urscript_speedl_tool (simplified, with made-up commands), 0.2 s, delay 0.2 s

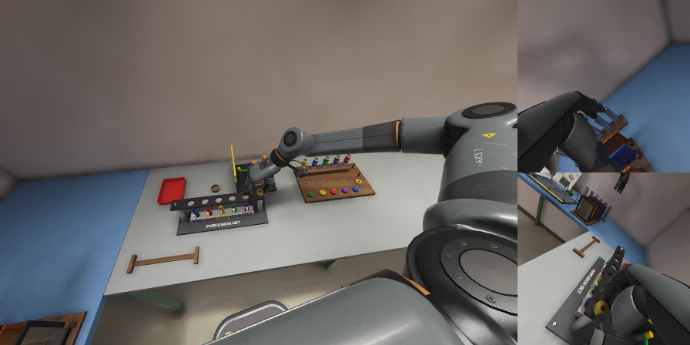R 5 507 369, -2 100 -3, -99 -3 -16, 16, tips 15 31 123, 25 64 124, 6 62 124, -13 42 57. L -664 365 27, 0 100 0, 100 0 7, 96, tips 17 13 122, 29 -106 123, 6 -107 125, -18 -107 121. Base. Head -17 48. Camera 652, 0 74 67, 100 0 0

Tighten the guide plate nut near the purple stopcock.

right: speedl(in_tool([-0.002, 0.002, 0.000, 0.01, -0.01, 0.16]), a=5)
right: rq_move(251)
right: set_thumb([0.000, 0.000, 0.000])
right: set_index([0.000, 0.000, 0.000])
right: set_middle([0.000, 0.000, 0.000])
right: set_ring([0.000, 0.000, 0.000])
left: speedl(in_tool([0.000, 0.000, 0.000, 0.00, 0.00, 0.00]), a=5)
left: rq_move(0)
left: set_thumb([0.000, 0.000, 0.000])
left: set_index([0.000, 0.000, 0.000])
left: set_middle([0.000, 0.000, 0.000])
left: set_ring([0.000, 0.000, 0.000])
set_base([0.000, 0.000, 0.00])
set_head([0.00, 0.00])
